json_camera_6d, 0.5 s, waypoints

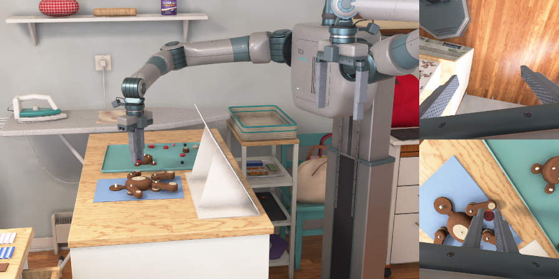R -260 68 2062, 1 96 29, 64 -23 73, 21. L 321 -76 1428, 1 96 29, 48 25 -84, 128. Base. Camera 736, -1 -96 -29
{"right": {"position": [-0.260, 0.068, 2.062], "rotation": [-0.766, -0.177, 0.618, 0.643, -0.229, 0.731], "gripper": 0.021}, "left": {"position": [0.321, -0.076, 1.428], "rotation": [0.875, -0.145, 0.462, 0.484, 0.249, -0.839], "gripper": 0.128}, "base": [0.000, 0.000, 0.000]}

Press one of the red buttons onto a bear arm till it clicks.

{"right": {"position": [-0.278, 0.095, 2.029], "rotation": [-0.814, -0.163, 0.557, 0.581, -0.235, 0.780], "gripper": 0.000}, "left": {"position": [0.322, -0.076, 1.428], "rotation": [0.875, -0.144, 0.463, 0.485, 0.249, -0.839], "gripper": 0.128}, "base": [0.000, 0.000, 0.000]}
